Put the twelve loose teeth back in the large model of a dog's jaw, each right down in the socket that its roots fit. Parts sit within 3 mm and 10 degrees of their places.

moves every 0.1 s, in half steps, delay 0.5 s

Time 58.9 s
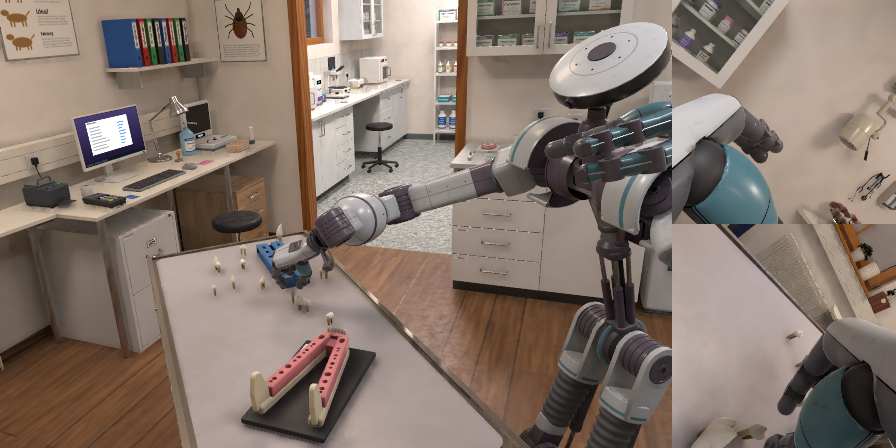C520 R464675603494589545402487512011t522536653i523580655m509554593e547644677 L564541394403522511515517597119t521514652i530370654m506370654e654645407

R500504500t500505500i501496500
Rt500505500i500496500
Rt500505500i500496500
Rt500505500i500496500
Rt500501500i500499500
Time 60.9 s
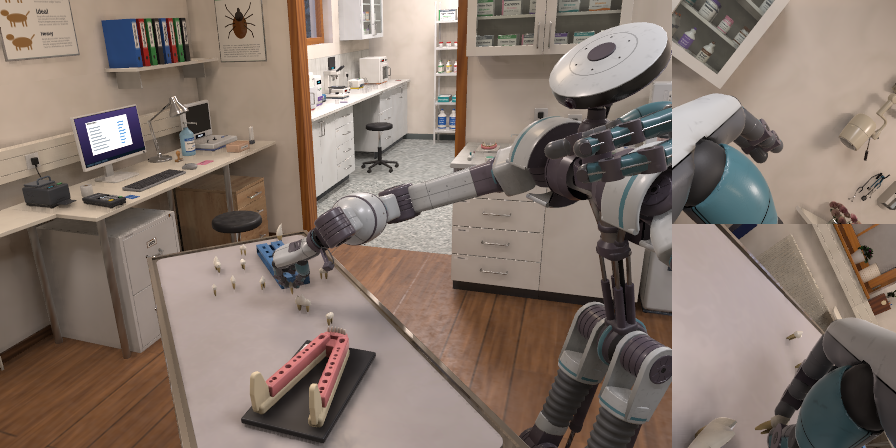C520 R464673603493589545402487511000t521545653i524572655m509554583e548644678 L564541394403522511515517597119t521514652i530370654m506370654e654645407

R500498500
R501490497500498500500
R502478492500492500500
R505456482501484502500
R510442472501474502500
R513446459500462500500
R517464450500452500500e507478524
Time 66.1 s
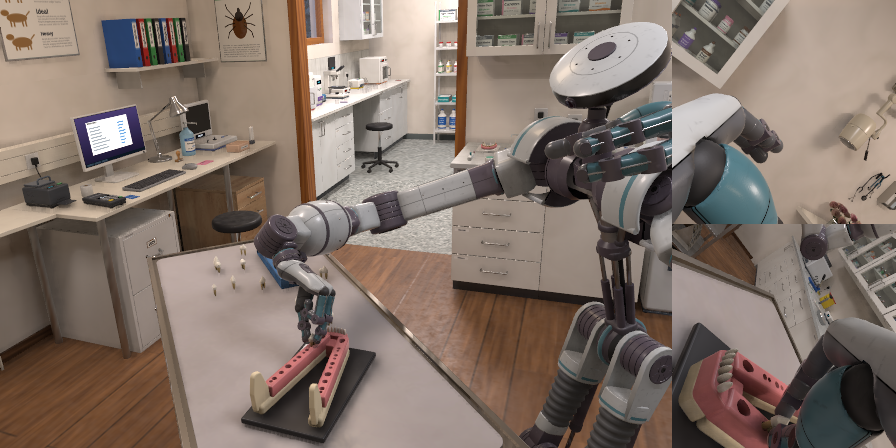C520 R481669522489587452579478443000t521545653i524572655m509556578e533640645 L564541394403522511515517597119t521514652i530370654m506370654e654645407

R499502498503500498500t502507498i501493498
R499500498505498497500t501502499i501497499
R499500498505498497500t500499500i500501500
R499500498
R500500500502500499500t500499500
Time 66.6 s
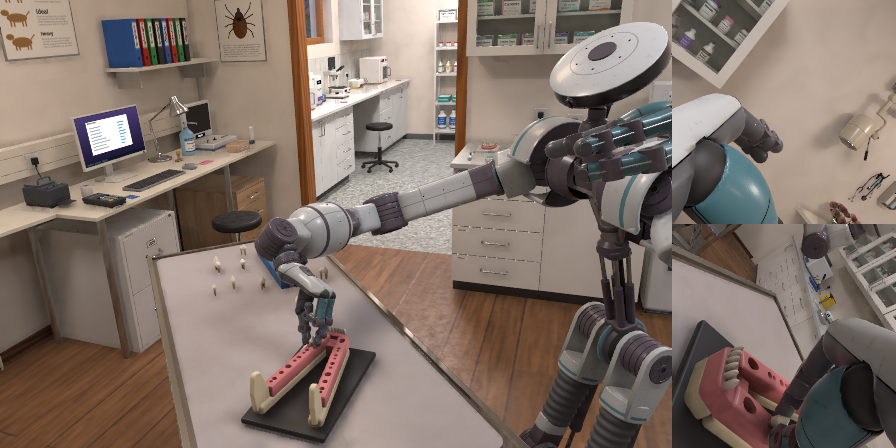C520 R482670522489587452579478443000t521545653i524573655m509556578e533641645 L564541394403522511515517597119t521514652i530370654m506370654e654645407

R500500500t500498500i500500499
Rt500496500i499503499
Rt500494500i499505500
R500498500t501495500i500504500
R501490504i500501500
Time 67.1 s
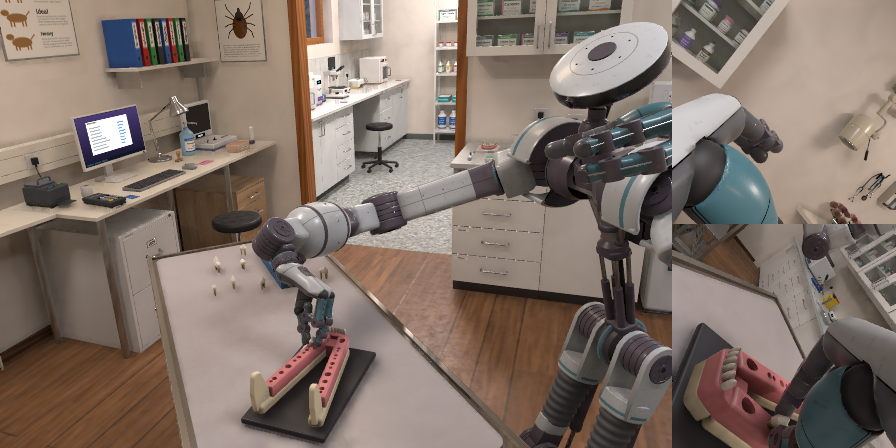C520 R481670522491589455579479443000t521545653i524575655m509556578e532640643 L564541394403522511515517597119t521514652i530370654m506370654e654645407

R502478513m500500502
R506460530503502501500m500500507
R508448548507502500500m500498511e500468543
R511454570510504500500t500499501e505466560
R517474588512504499500m500501504e514476573
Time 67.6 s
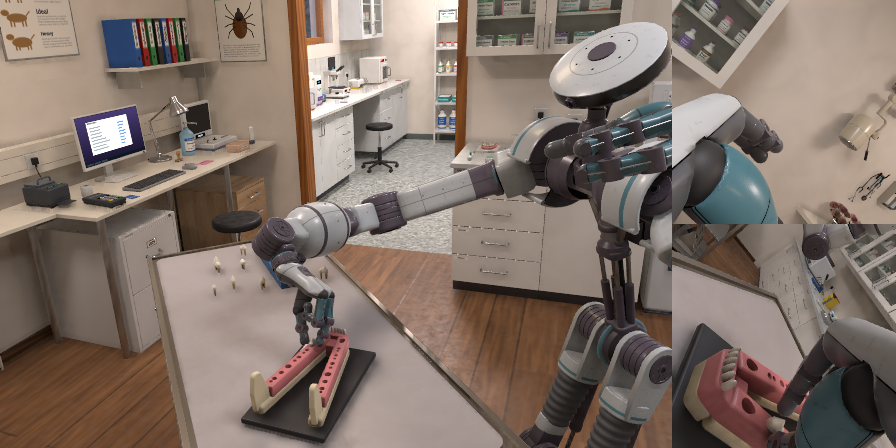C520 R481670522492589455579479443009t521539653i524579654m509556578e532640643 L564541394403522511515517597119t521514652i530370654m506370654e654645407

R521490605515504497500m500500503e523482584
R520496615517506496500t500498500i499503501m500500503e527480586
R521504612517506496500t500497500m500500502e532482582
R518516601514506495500m500500502e532490572
R515530582512504497500i500501500e530498557
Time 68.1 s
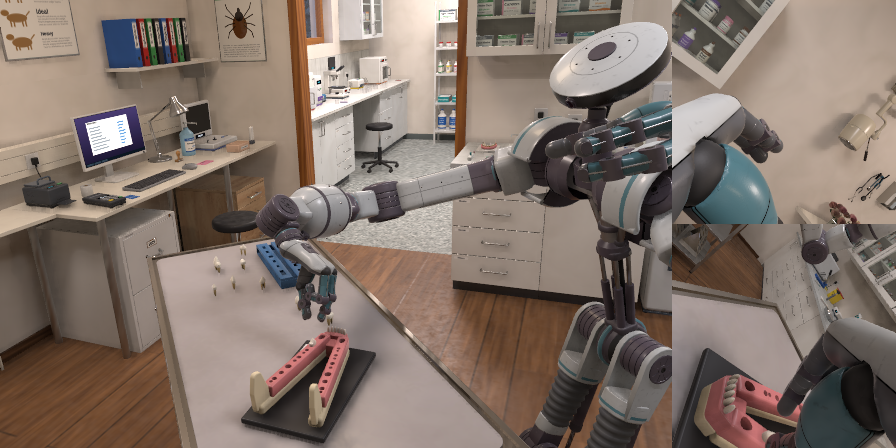C520 R484660537490592461578483439009t521537653i524578654m509554589e534633657 L564541394403522511515517597119t521514652i530370654m506370654e654645407

R511546563509502496500e527506542
R507556539506502498500e520512525
R502552521e512514514
R501538509502500499500
R502522503502500499500
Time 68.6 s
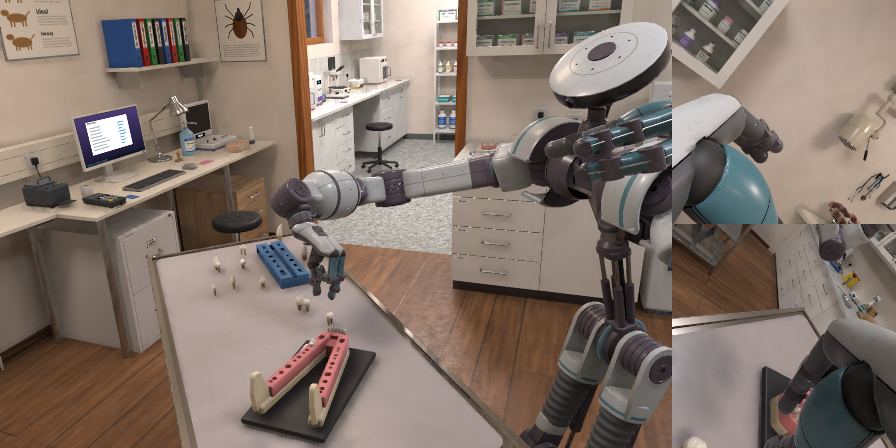C520 R489661563490596473574489434013t521535653i523581655m509554592e541630674 L564541394403521511515517597119t521514652i530370654m506370654e654645407

R500506500
hold
hold
hold
R500502500
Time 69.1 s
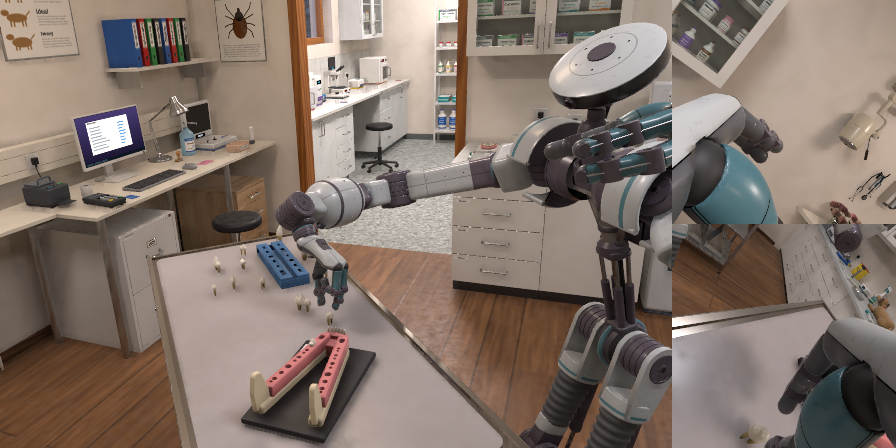C520 R490673571491597476573491432013t521535653i523582655m509554593e546633681 L564541394403522511515517597119t521513652i530370654m506370654e654645407

R500508500
R502516499
R502522499
R500526500
R498524501t500503500i500497500
R500518500t501506500i501494500
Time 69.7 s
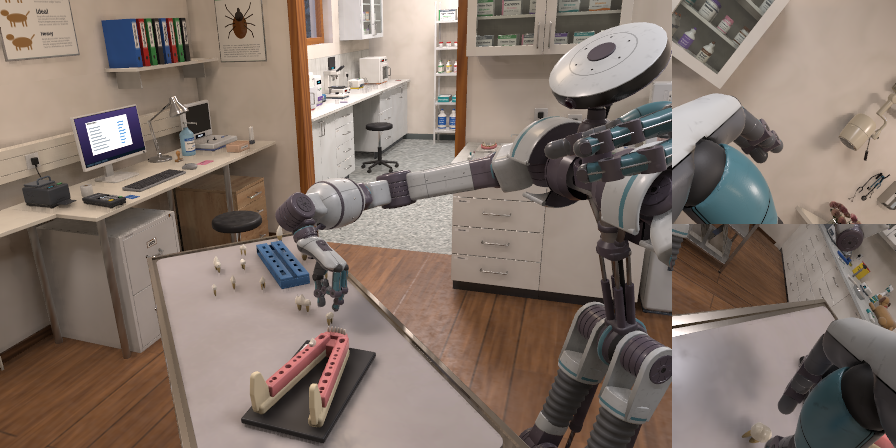C520 R490675571491597477573491432013t521535653i523582655m509554593e546633681 L564541394403522511515517597119t521514652i530370654m506370654e654645407

R500510500i501494500
Rt500505500i501494500
Rt500505500i501494500
Rt500505500i501494500
Rt500503499i500496499m500500499
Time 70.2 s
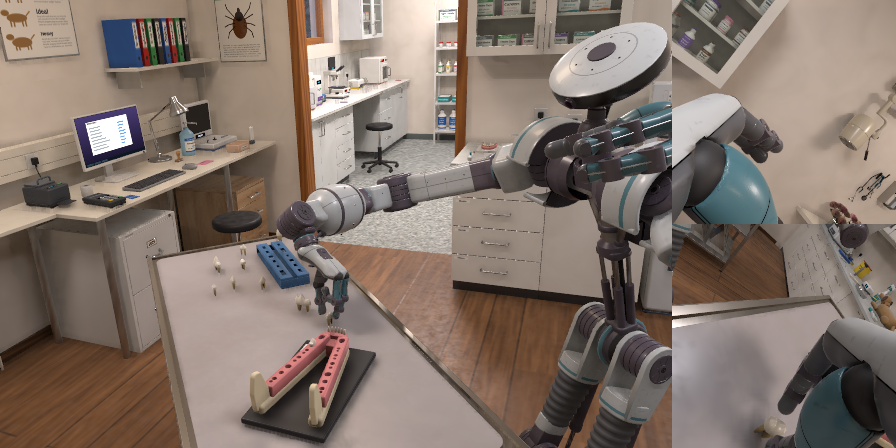C520 R490680571491597477573491432009t521537653i523579655m509554593e546636681 L564541394403522511515517597119t521514652i530370654m506370654e654645407

R500502500t501506498i501492497m500500497
Rt501510496i502489495m500499496
Ri502490496m500500496
R500500500t501512497i501489497m500500496
R500498500t501512497i501489497m500500496
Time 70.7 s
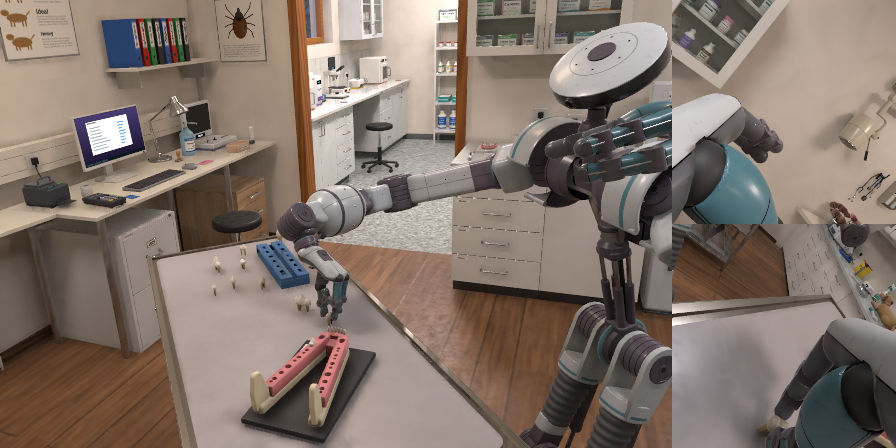C520 R490681571491597477573491432003t521541654i524574656m509554593e547636681 L564541394403522511515517597119t521514652i530370654m506370654e654645407

R500494500m500500496
R500484500
R500474500m500500496
R500464500
R500462500m500500496
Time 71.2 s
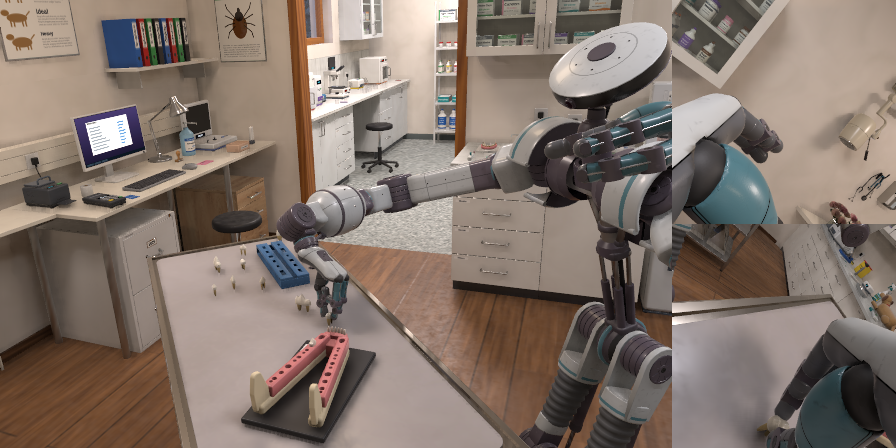C520 R490681571491597477573491432002t521542653i524573655m509554587e547636681 L564541394403522511515517597119t521514652i530370654m506370654e654645407

R500468500e494482499
R500480500m500501498e496484501
R500490500
R500498500
hold
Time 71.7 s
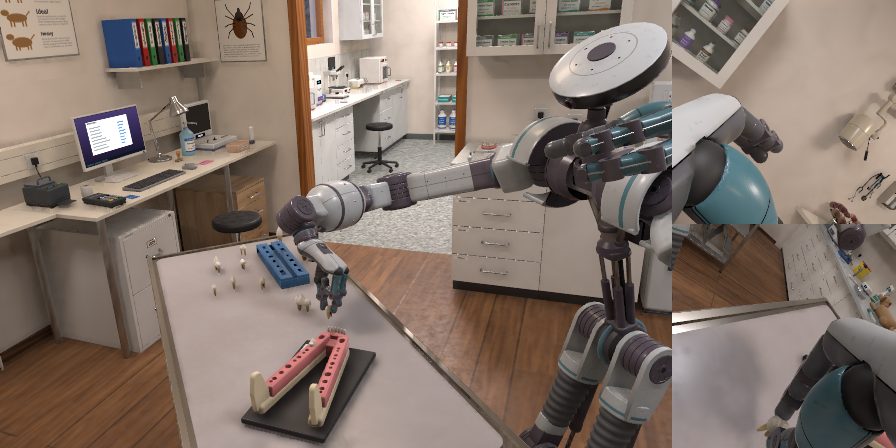C520 R490675571490597477573491432001t521542653i524573655m509554582e546634681 L564541394403522511515517597119t521514652i530370654m506370654e654645407

hold
R499490496500502500500
R499478491500506500500
R496456483500516500500
R493442476500526500500
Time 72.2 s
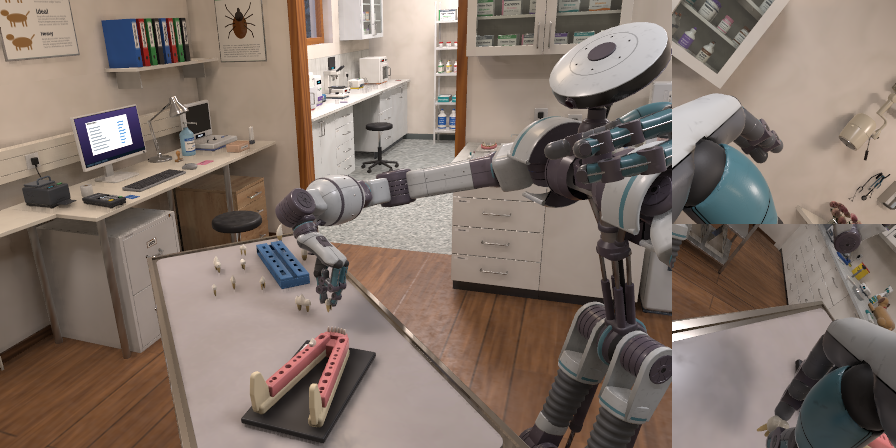C520 R490671571490597477573491432002t521542653i524573655m509555579e545632681 L564541394403522511515517597119t521514652i530370654m506370654e654645407

R489444466500538500500
R487460456500548500500
R486482447500556500500e499484506
R483494439501562502500e497484502
R482500438499564503500e492486496
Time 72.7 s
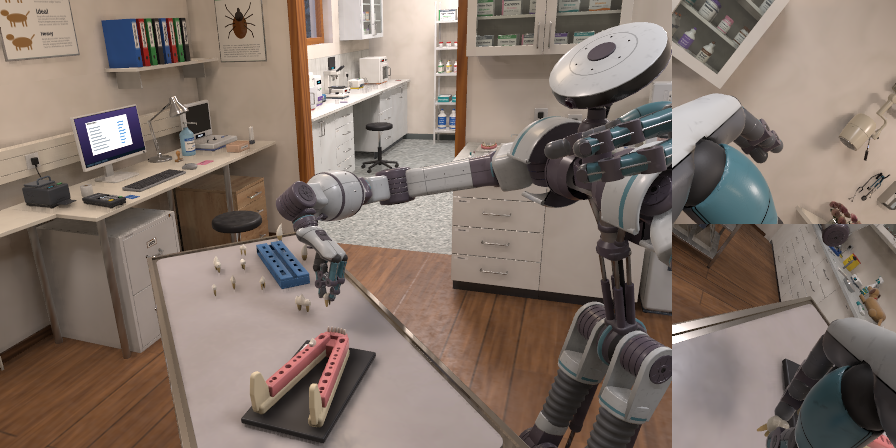C520 R490664568489597478567491427002t521542653i524573655m509555579e545630681 L564541394403522511515517597119t521514652i530370654m506370654e654645407

R483502436499566503500
R480500436499566503500
R480498436498566504500
R480500436499566503500
R480502436499566503500
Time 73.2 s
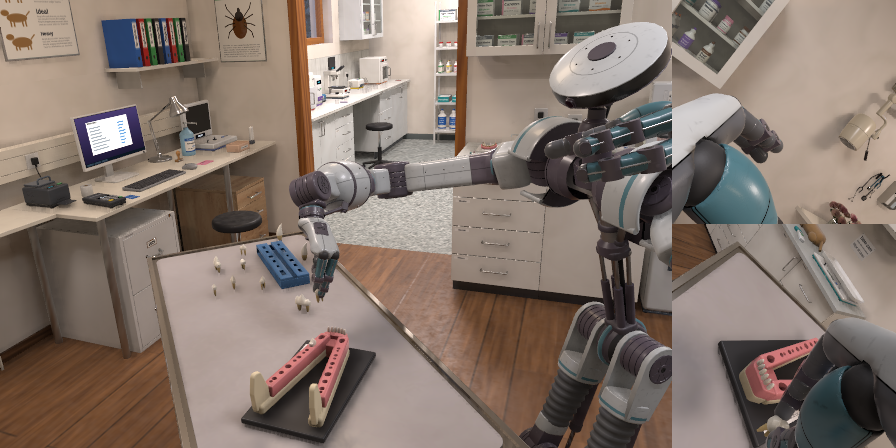C520 R485657556480597487525493404002t521542653i524573655m509555579e544625681 L564541394403522511515517597119t521514652i530370654m506370654e654645407

R479500434499566503500
R479502434502566503500
R478502435502566503500
R479500434502566503500
R479502437502566503500e473496375
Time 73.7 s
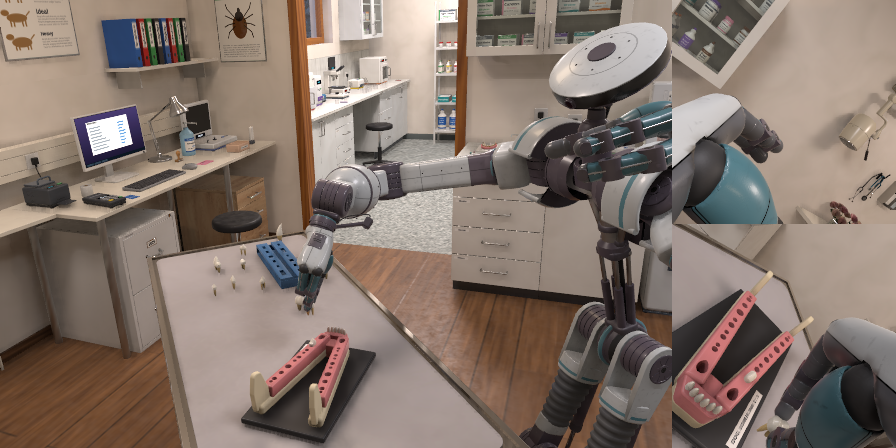C520 R480657540477597501466493406002t521542653i524573655m509555579e538623672 L564541394403522511515517597119t521514652i530370654m506370654e654645407

R478502435504566502500e477492368
R478500435504566502500e484492363
R479502437503566501500e492492358
R477500438504566502500e501488356
R477500438504566502500e511486352
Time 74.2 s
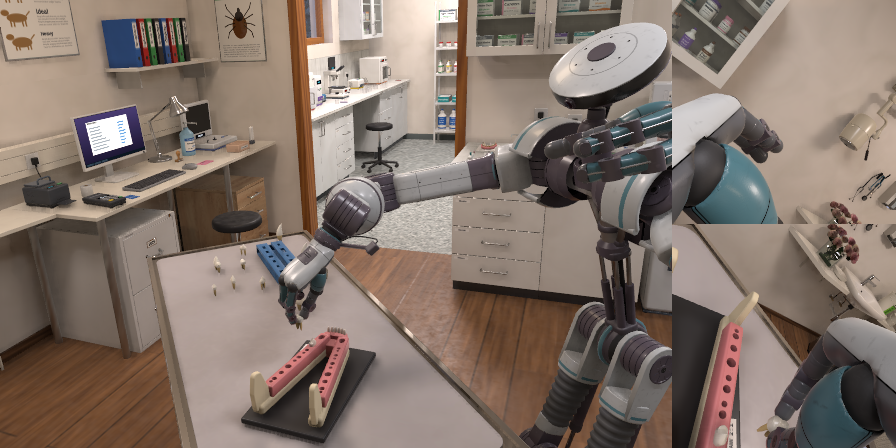C520 R474657522483597515416493447002t521542653i524573655m509555579e527625641 L564541394403522511515517597119t521514652i530370654m506370654e654645407

R479504437503566501500e520484348
R478502440503564501500
R480502443504560502500e536466357
R483506451504552502500e539452369
R487512460503542501500e539454391
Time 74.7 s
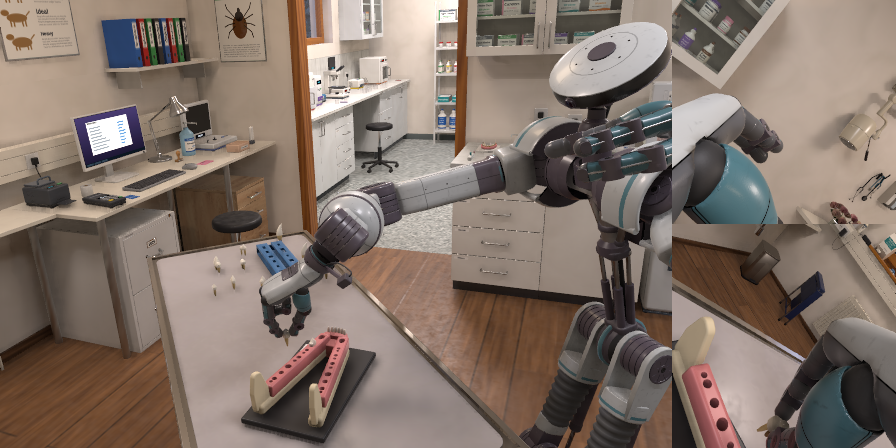C520 R468657506496597523400495504002t521542653i524573655m509555579e526623604 L564541394403522511515517597119t521514652i530370654m506370654e654645407

R491518472501532502500e537464412
R494526485501520502500e528482442
R495516493501512502500e516490467
R499510498e508496487
hold
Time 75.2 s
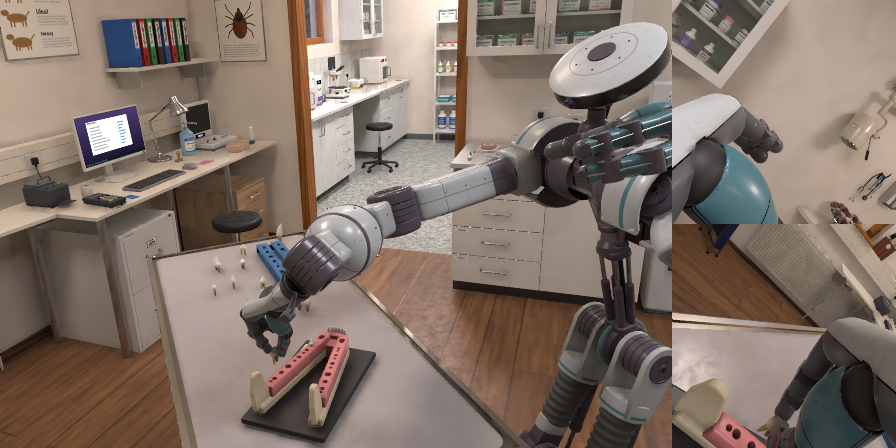C520 R463658493508597523413495549002t521542653i524573655m509555579e533616574 L564541394403522511515517597119t521514652i530370654m506370654e654645407

R499498498499500503500
R500502500
hold
hold
R499502498
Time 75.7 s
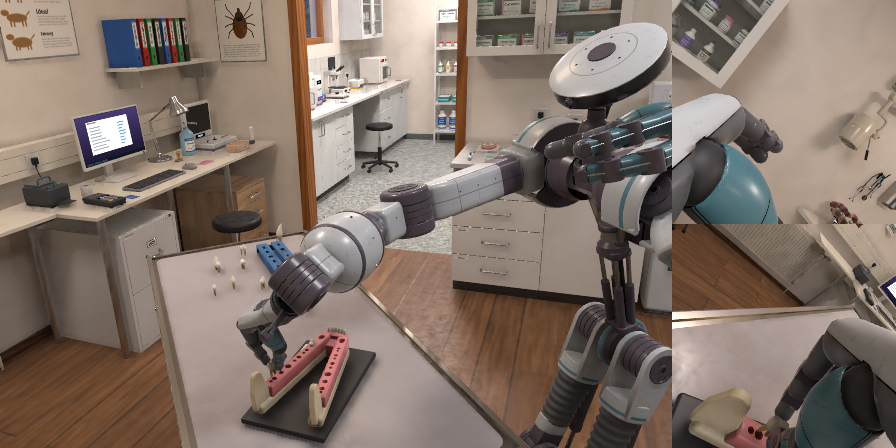C520 R462663490511597522421495561002t521542653i524573655m509555579e539610559 L564541394403522511515517597119t521514652i530370654m506370654e654645407

R497506499
R499508498501500502500e501492497
R500508500e499490498
R500508500e500496500
R498512501
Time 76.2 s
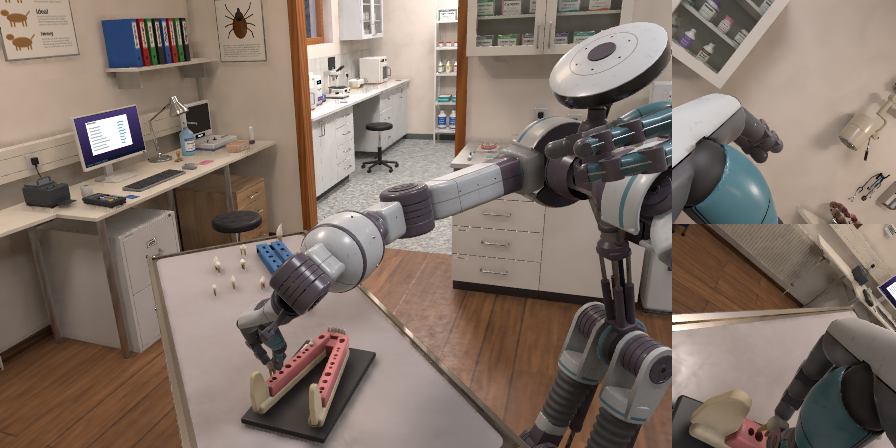C520 R462662490510597522421494561002t521542653i524573655m509555579e539610560 L564541394403522511515517597119t521514652i530370654m506370654e654645407

R500516500
R500516500t503512497m500501499
R500516500
R500518500
R500514500
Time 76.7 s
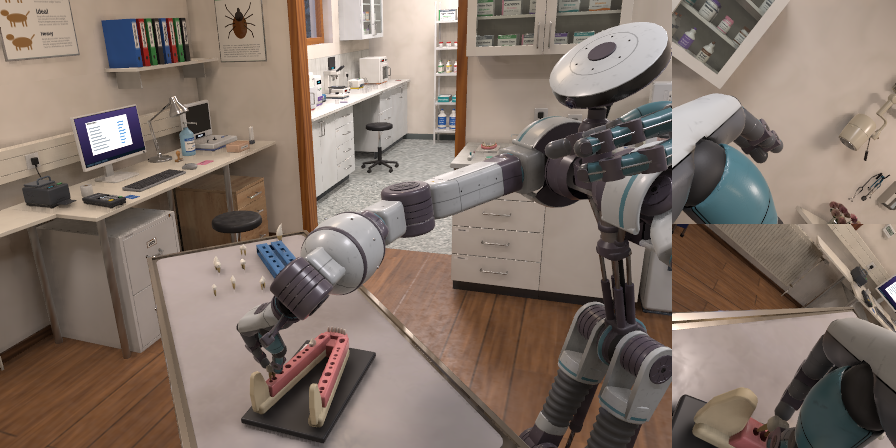C520 R462665490509597523421493561002t521542653i524573655m509555579e540609559 L564541394403522511515517597119t521514652i530370654m506370654e654645407

R500510500
hold
R500504500
hold
hold
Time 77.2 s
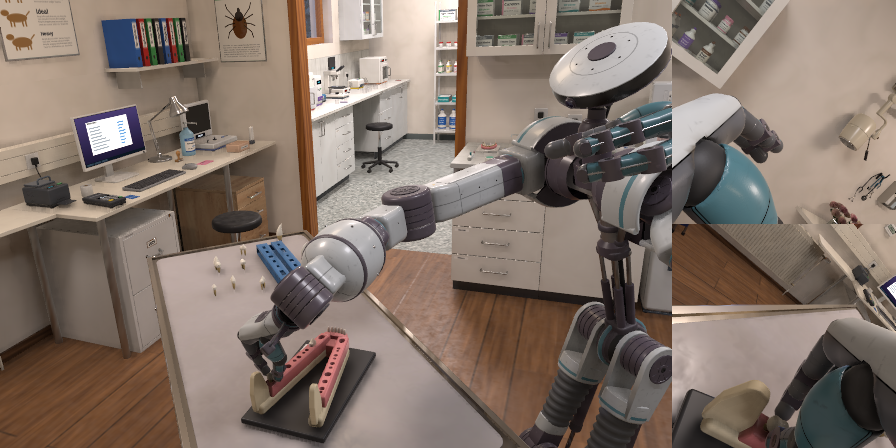C520 R462669490509597523421493561002t522542653i524573655m509556578e540612559 L564541394403522511515517597119t521514652i530370654m506370654e654645407

hold
R500498500497500502500t501509498i501492498
R501498502495500503500t500503499i500497499
R499498503495500503500t500499500i500500499
Ri500501500e492490510
R500498500498500501500t500499500i500501500
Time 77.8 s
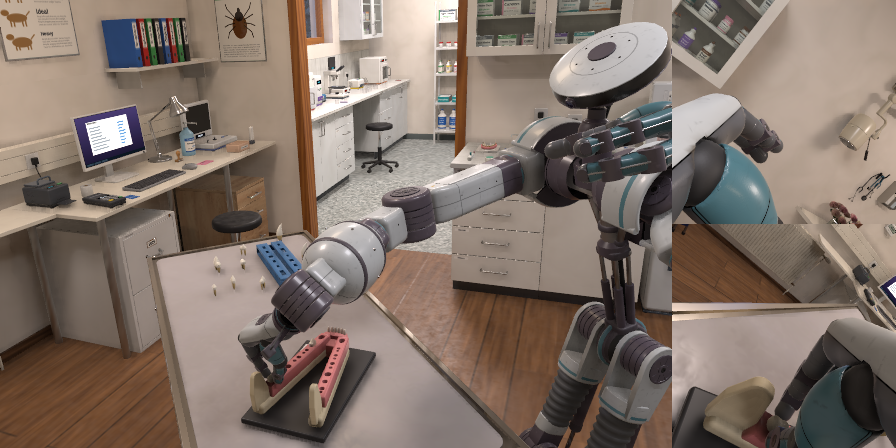C520 R462670490509597523421493561002t522542653i524573655m509556578e540613559 L564541394403522511515517597119t521514652i530370654m506370654e654645407

Ri500501500
Rt501497500i500502500
Rt500495500i499506500m500498503
R500498500m500499505
R499490506m500499510
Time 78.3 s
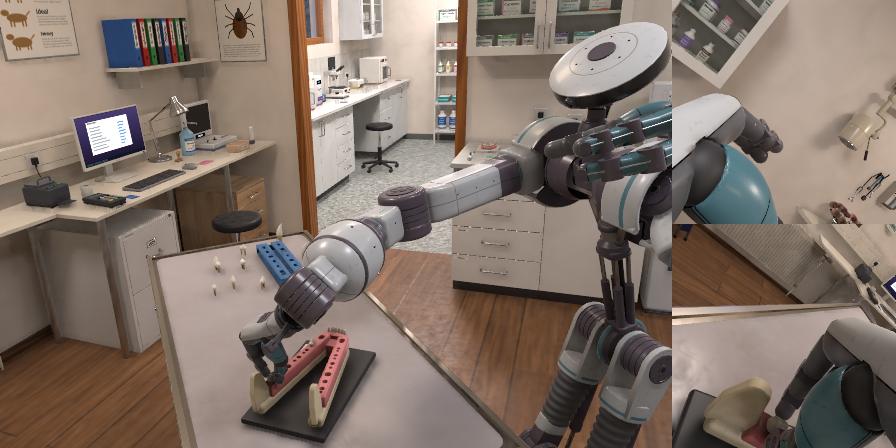C520 R462670490507598520421493561005t522540654i524575655m509556578e538612563 L564541394403522511515517597119t521514652i530370654m506370654e654645407

R495478513502498499500m500501506
R490460531503494498500m500500503
R488448550503490498500m500500503e466456564
R481458578503486498500e456456595
R476476599505484497500e457474614
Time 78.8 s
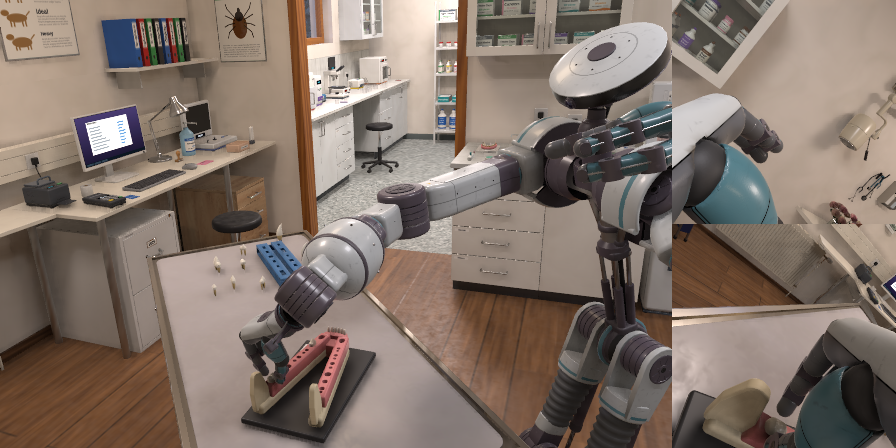C520 R462669490507598519421493561012t522536654i523580655m509555582e537611564 L564541394403522511515517597119t521514652i530370654m506370654e654645407

R472496616505480494500m499500503e460492629
R468500624507478495500i500501500e464494639
R467498629507478495500t500499500e473490642
R470500630507476495500m500500501e483490638
R470496630506476498500e493488635
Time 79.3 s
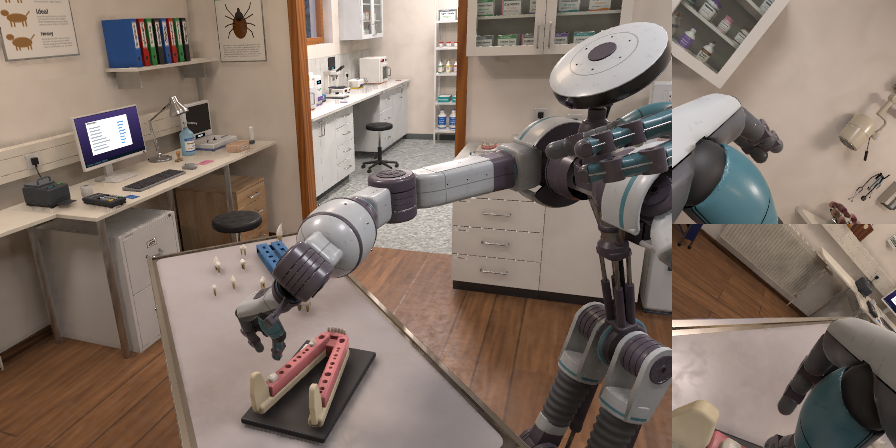C520 R459659503505597523416492554012t522535654i523581655m509555590e529604583 L564541393403521511515517597119t521513652i530370654m506370654e654645407

R470498630506478498500e503488631
R470502630506478498500e509492630
R468502631506476498500e515492628
R468500631504476499500e524492627
R470498630504476499500e530492622
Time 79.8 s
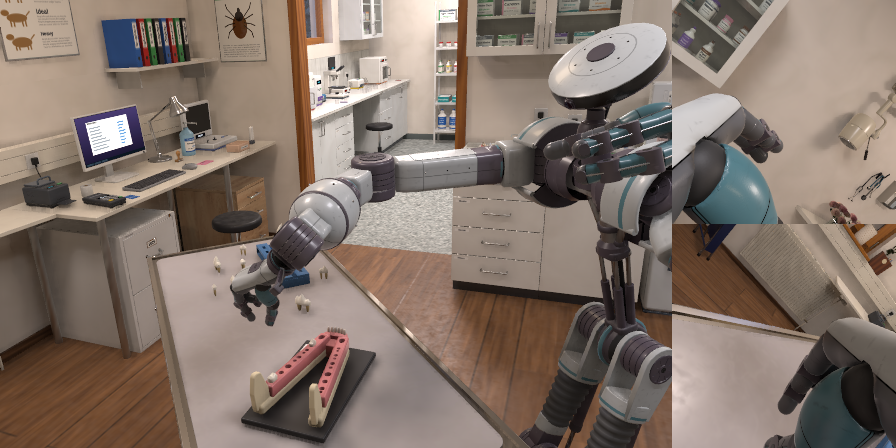C520 R451660533503595530407492536013t522534654i523582655m508554592e523602613 L563541394403521511515517597119t521514652i530370654m506370654e654645407

R471500631504478499500e536494616
R471504631504478499500e541498613
R470500630503476501500e546498609
R470500630504476502500e549500604
R471500631504476502500e552500598
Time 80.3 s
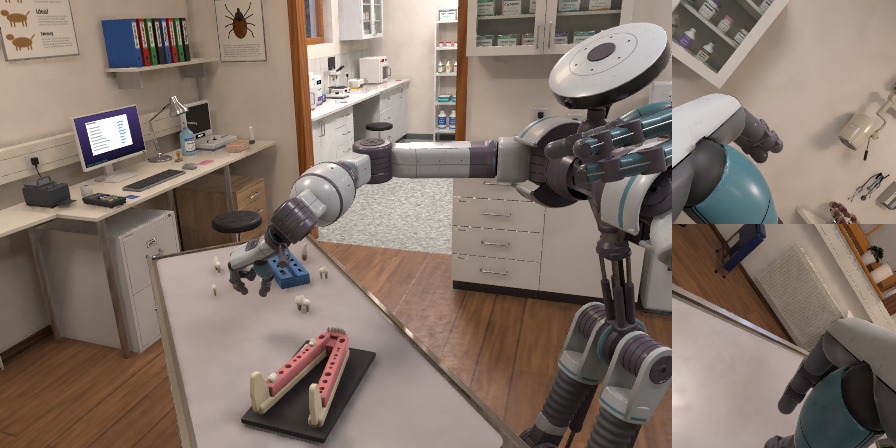C520 R442659571496593536401491512014t521534654i523582655m508554592e528599653 L564541394403521511515517597119t521514652i530370654m506370654e654645407

R471502631504476502500e555500591
R469500632504476502500e556500585
R471500631504478502500e555502576
R471500631502478503500e555504569
R469498628502476503500e551502560
